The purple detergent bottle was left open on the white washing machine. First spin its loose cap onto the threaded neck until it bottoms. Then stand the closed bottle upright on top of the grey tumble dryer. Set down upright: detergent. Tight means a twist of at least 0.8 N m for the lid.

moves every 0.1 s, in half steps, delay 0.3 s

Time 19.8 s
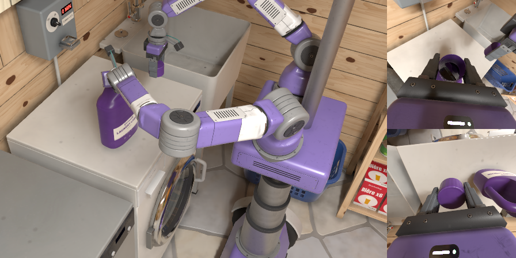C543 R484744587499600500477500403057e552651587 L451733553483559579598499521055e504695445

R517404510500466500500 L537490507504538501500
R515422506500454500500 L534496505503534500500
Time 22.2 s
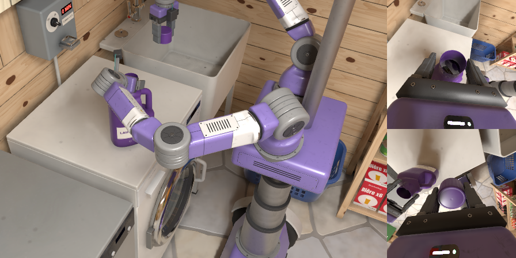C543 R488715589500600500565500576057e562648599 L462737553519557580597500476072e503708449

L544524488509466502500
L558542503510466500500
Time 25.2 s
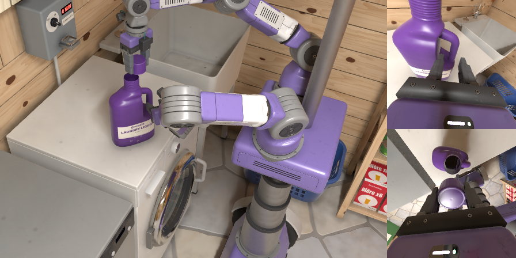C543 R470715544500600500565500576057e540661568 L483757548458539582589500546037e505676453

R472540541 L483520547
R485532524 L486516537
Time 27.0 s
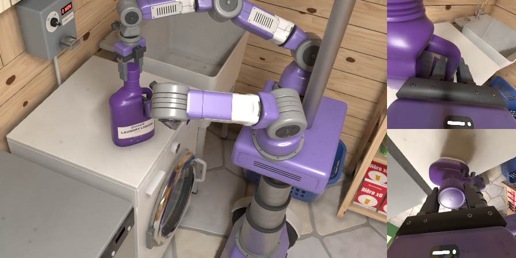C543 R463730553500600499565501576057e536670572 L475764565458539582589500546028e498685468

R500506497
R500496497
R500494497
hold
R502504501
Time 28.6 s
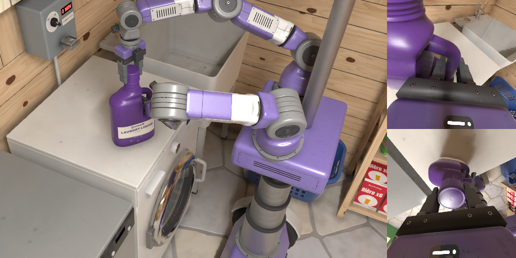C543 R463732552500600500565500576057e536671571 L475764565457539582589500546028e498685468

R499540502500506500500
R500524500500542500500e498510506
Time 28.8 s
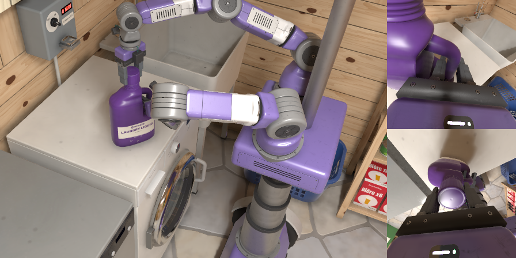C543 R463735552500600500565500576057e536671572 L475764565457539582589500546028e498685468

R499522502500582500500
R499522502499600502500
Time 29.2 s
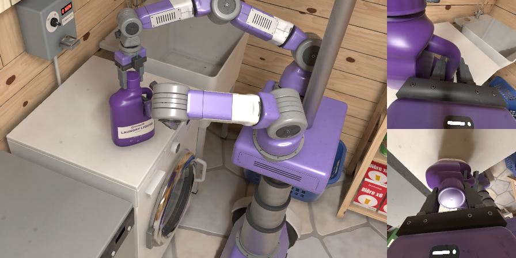C543 R464738553500600500579500561057e535673572 L475764565458539582589500546028e498686468

R497520500499604502500
R497520500500604500500
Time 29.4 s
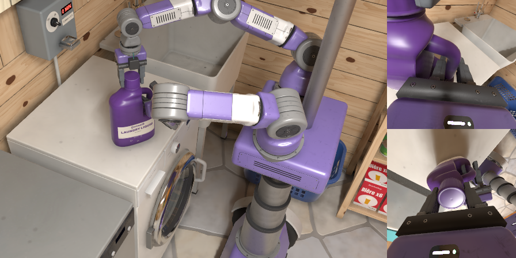C543 R464739553500600500598499518057e535672571 L475764565458539582589500546028e498685468

R497520500500604500500
R497520500499604502500
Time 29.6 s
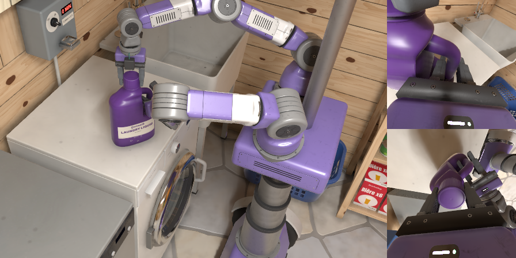C543 R464739553500600500598500480057e535671570 L475764565458539582589500546028e498686468

R497520500500604500500
R497520500500604500500
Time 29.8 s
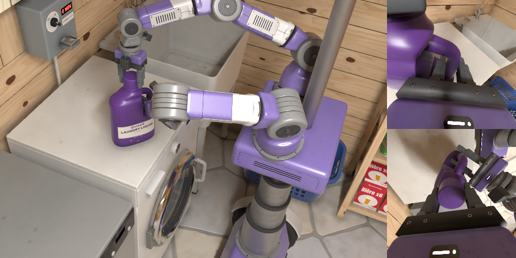C543 R464739553500600500583500445057e536670569 L475764565458539582589500546028e498686468

R496520502500604500500
R496518502500604500500
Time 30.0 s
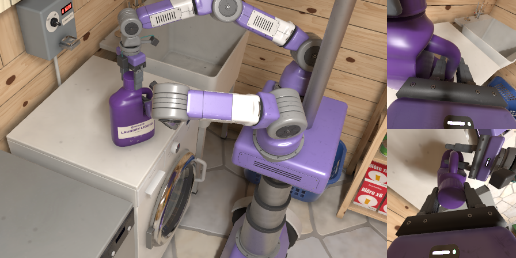C543 R464739552500600500556500417057e536670568 L475764565458539582589500546028e498685468

R496518502500604500500
R496518502500604500500
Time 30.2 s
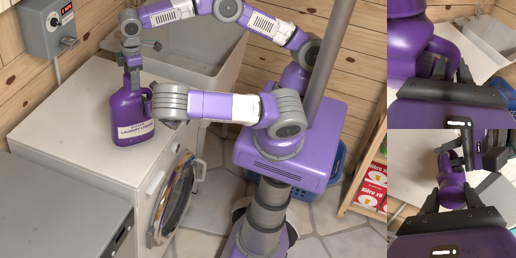C543 R464739552500600500521500402057e536669566 L475764565458539582589500546028e498686468

R496518502500604500500
R496518502500604500500
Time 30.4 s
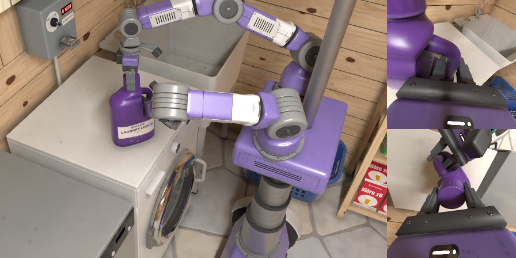C543 R464739552500600499493500400057e536669566 L475764565458539582589500546028e498686468

R498518503500604500500
R498518503500604500500
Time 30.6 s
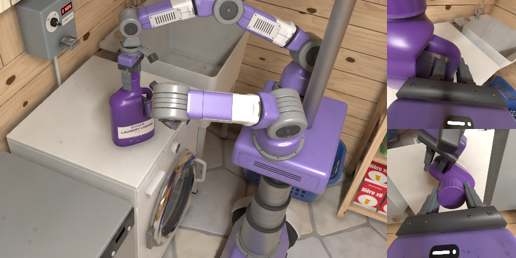C543 R464739552500600499456500410057e536668564 L475764565458539582589500546028e498685468

R498518503500604500500
R498516503500604500500
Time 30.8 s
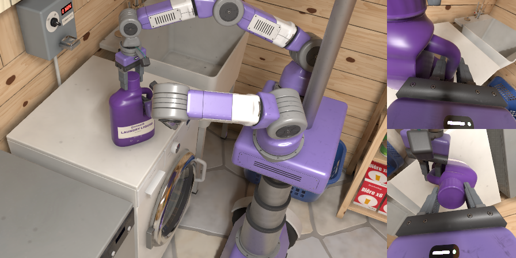C543 R464739552500600499420500441057e537667562 L475764565458539582589500546028e498686468

R498516503500602500500
R498516503500592500500
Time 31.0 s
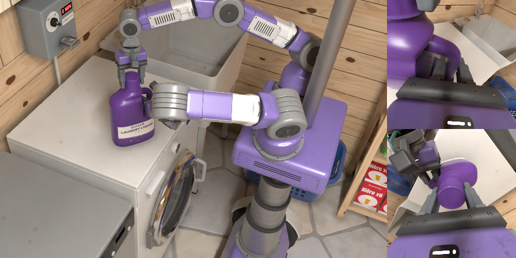C543 R464739552500600500403500475057e537667560 L475764565458539582589500546028e498685468

R499516504500580500500
R499516504500576500500
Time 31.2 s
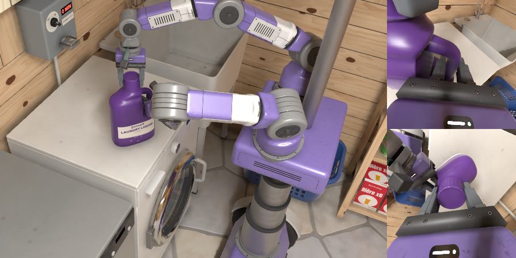C543 R464739552500600500401500512057e537667559 L475764565458539582589500546028e498685468

R498516503500572500500
R498516499500550500500
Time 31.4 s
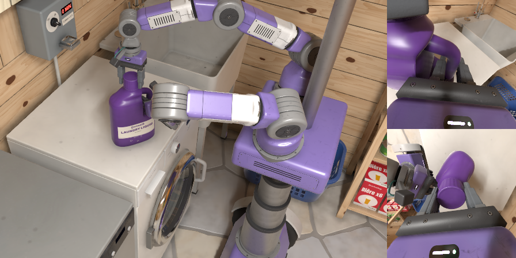C543 R464739552500600500408500540057e537667557 L476764565458539582589500545028e498686467

hold
hold
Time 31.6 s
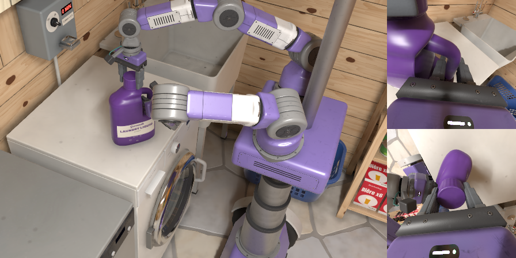C543 R463739553500600500421500561057e537667557 L476764565459539582589500545028e498685467

hold
R499508492
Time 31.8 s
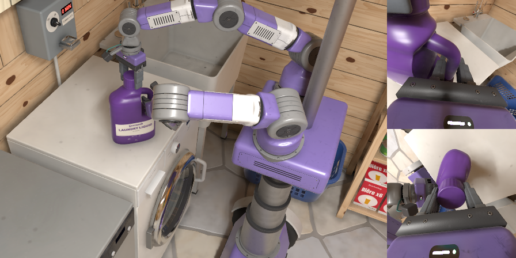C543 R463739554500600500425500566057e537667557 L476764565459539582589500545028e499686467

R499502492500510500517
R500500490
hold
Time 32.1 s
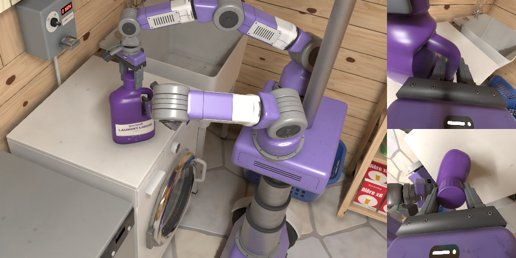C543 R463739554500600500425500566057e537667557 L476764565459539582589500545028e499685467

hold
hold
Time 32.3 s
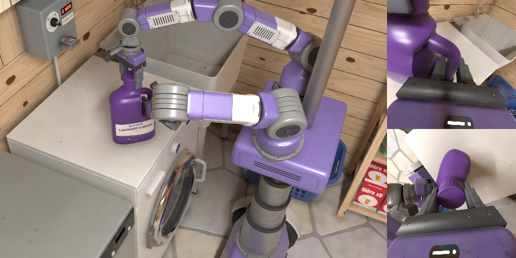C543 R463739554500600500425500566057e537667556 L476764565459539582589500545028e499685467

R499500502
R499494502
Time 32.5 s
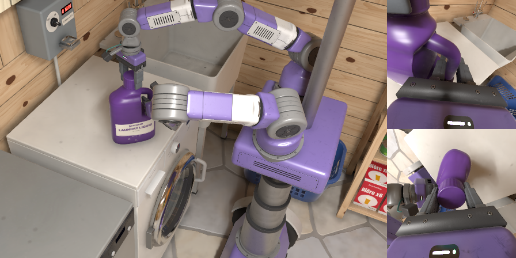C543 R464739553500600500425500567066e537667556 L476764565458539582589500545028e499685467

R499464502
R502434501499502502520
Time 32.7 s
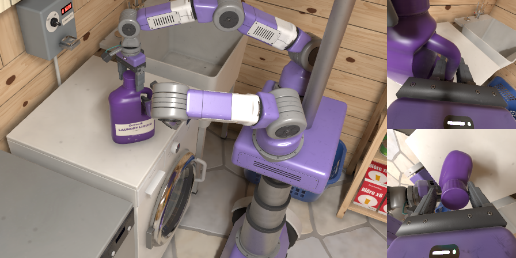C543 R463739552500600500427500568074e537667556 L476764565457539582589500546028e498685468

R512430507493504510500
R523444512485508517500e552412533 L497496500499500502500
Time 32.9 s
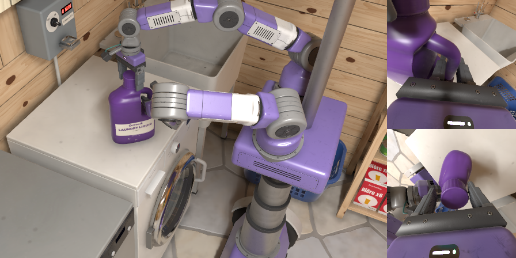C543 R463736553500600500427500569074e537666556 L476764565457539582589500546028e498685468

R530464517482512521500e564410545 L497474500496500505500
R533480519481514523500 L495448496495500511500
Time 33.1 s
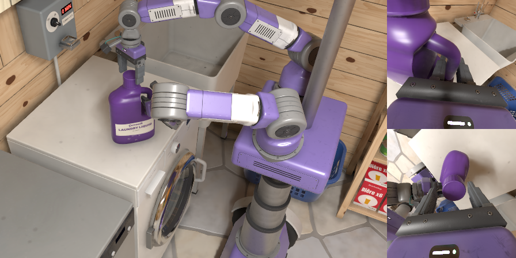C543 R464728553497600498428499570080e541660557 L476764565458539582589500546028e498685468

R537484517481514526500 L487432481494496515500
R540482517481514526500 L469434458494490518500
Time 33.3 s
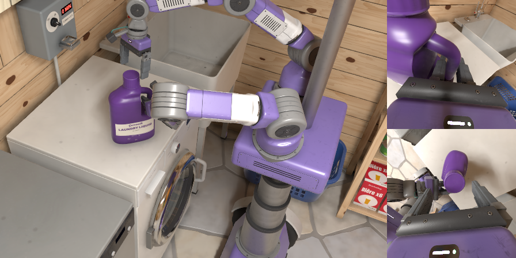C543 R467724554491599493431498572094e544655559 L476764565458539582589500546028e498685468

R541484518479512525500 L455450430495484516500
R537486517479512525500 L443472409496480512500e524474453
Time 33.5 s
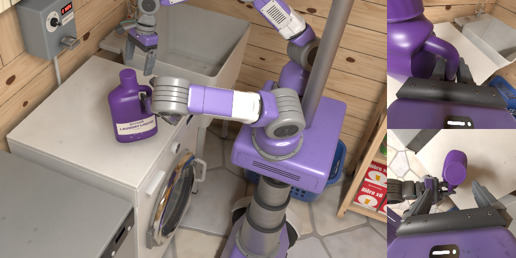C543 R471723557479597486436497577094e555642567 L474758564456541580588502547031e501677468

R536486519482514524500 L438486402496478509500e522488449
R537484517482514524500 L439490403497476508500
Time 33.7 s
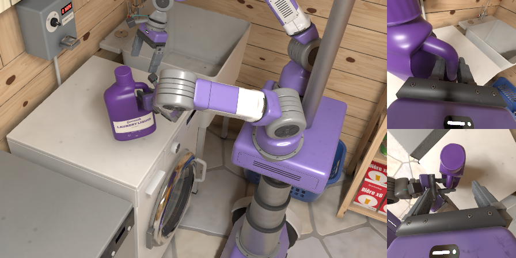C543 R475721559469593480440497580094e563637572 L470753557451540577585506552031e504671464

R539484518479514525500 L443488406498478509500
R536484522481512523500 L443490406497478508500
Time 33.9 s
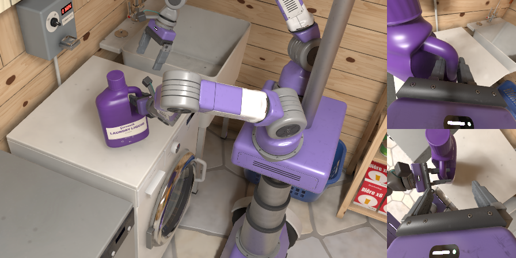C543 R479719561459588475444497583094e570633577 L463753546444541572581506559030e506670457

R524490515489508515500 L441492405495478506500
R509496504 L441492402495476506500e518498469
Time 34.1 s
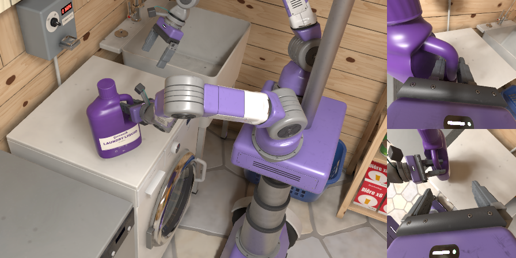C543 R483717563450581471449499586094e577631583 L457752536438540568575506565030e508669453

L442492400497478508500e515504469
L442492400495478506500e515500476
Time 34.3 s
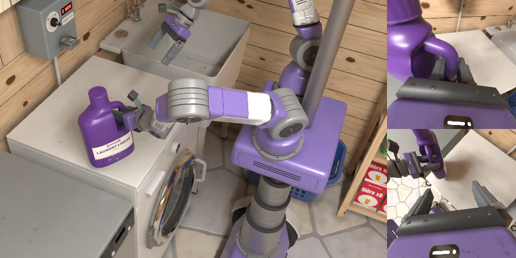C543 R485716565444577470452500588094e581630588 L450752526433540562570506571030e510668449

L444490404495478506500
L444490404495476506500
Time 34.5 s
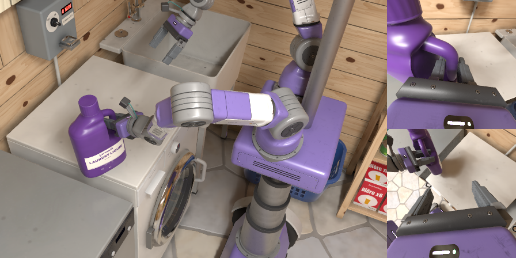C543 R485716565443577470452500588094e582630588 L445752518428540557565507576030e511668447

L445490403495476504500
L445490400494478505500
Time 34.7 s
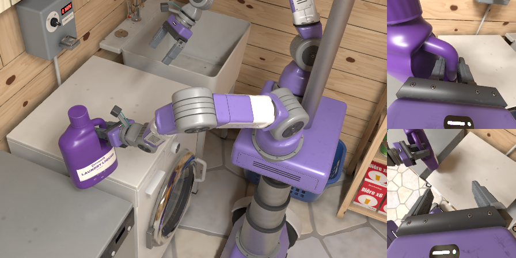C543 R485716565444577470452500588094e581631588 L437752505423540550557507582030e514669442

L446492401494478505500e503512485
L449496408494478505500e499518487
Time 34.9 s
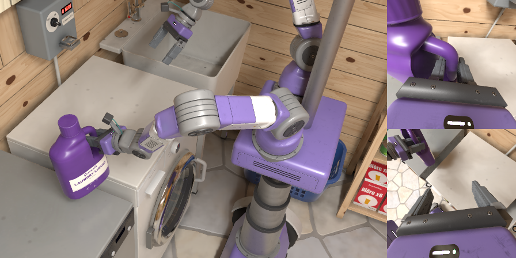C543 R485716565444577469452500588094e581630588 L431752494419540543549506587030e515669440

L462508433494484505500
L480518460494490505500
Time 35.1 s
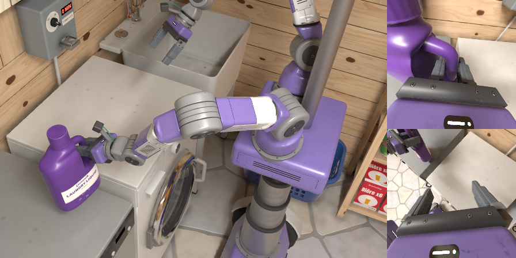C543 R485716565444577470452500588094e581630588 L425752483416540536542507591030e516671438

L495512486
L501498498
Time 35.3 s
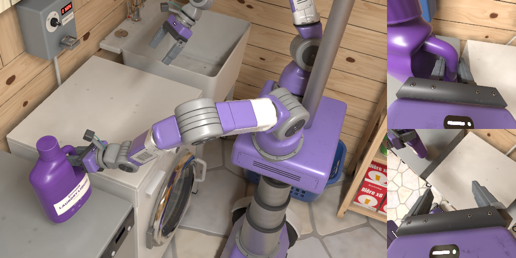C543 R485716565444577470452500588094e581630588 L421753476414540531537507593030e516672437

hold
L504490501491500506500
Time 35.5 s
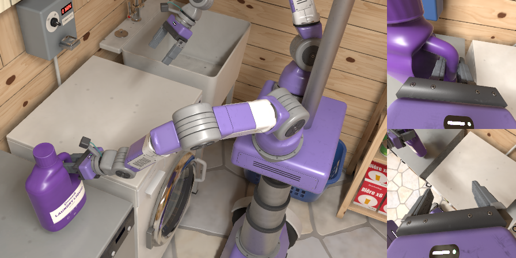C543 R485716564444577470452500588094e581630588 L419757473413540529534507594029e515676436

hold
hold
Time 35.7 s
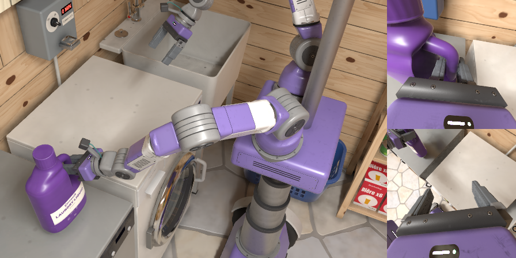C543 R485716565444577470452500588094e581630588 L419757473413540529534507594029e514676436

hold
L502490497491500506500
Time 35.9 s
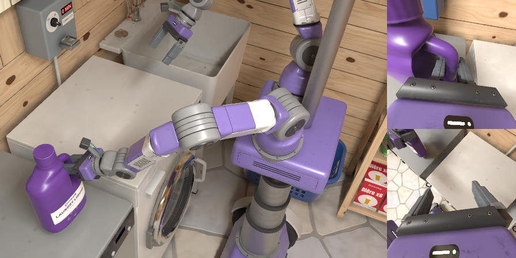C543 R485716565444577470452500588094e581630588 L419757473413540528534508594029e514676437

R506498502
R506498502 L503490500
